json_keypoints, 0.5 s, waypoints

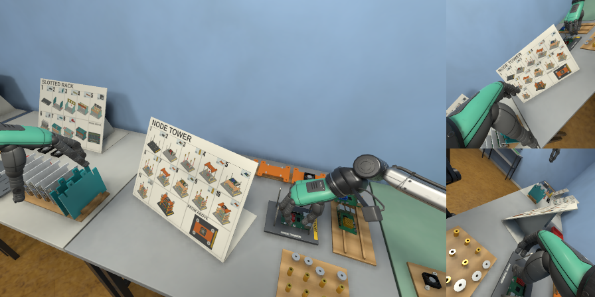R 462 -158 124, 1 4 -100, 13 99 4, 23, tips 15 28 124, 24 65 125, 6 66 125, -10 40 66, -21 39 59. L 383 371 315, 0 0 -100, -88 47 0, 96, tips 15 12 123, 21 -106 124, 4 -106 125, -13 -107 122, -28 -104 102. Base. Head 5 34. Camera 106 7 611, 80 7 -59, 9 -100 0
{"right": {"points": [461.0, -162.1, 244.3, 459.7, -179.1, 123.6, 465.2, -136.6, 125.2], "thumb": [15.0, 27.7, 123.9], "index": [23.6, 65.3, 125.1], "middle": [6.4, 65.7, 124.9], "ring": [-9.9, 40.1, 65.7], "little": [-21.2, 39.0, 59.4]}, "left": {"points": [383.0, 371.4, 434.7, 332.0, 399.0, 314.7, 434.1, 343.9, 314.7], "thumb": [15.1, 12.0, 123.1], "index": [21.1, -105.7, 124.2], "middle": [4.0, -106.2, 125.3], "ring": [-12.5, -106.9, 121.5], "little": [-28.1, -104.4, 102.2]}, "base": [0.0, 0.0, 0.000], "head": [0.085, 0.595]}

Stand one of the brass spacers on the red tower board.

{"right": {"points": [372.8, -150.0, 182.3, 373.3, -164.5, 61.3, 374.5, -121.2, 63.9], "thumb": [15.1, 27.7, 125.0], "index": [23.6, 66.3, 125.2], "middle": [6.4, 66.0, 125.4], "ring": [-9.9, 40.1, 66.5], "little": [-21.5, 39.0, 59.8]}, "left": {"points": [383.1, 371.4, 434.7, 332.1, 399.0, 314.7, 434.2, 344.0, 314.7]}, "base": [0.2, 0.0, 0.000]}
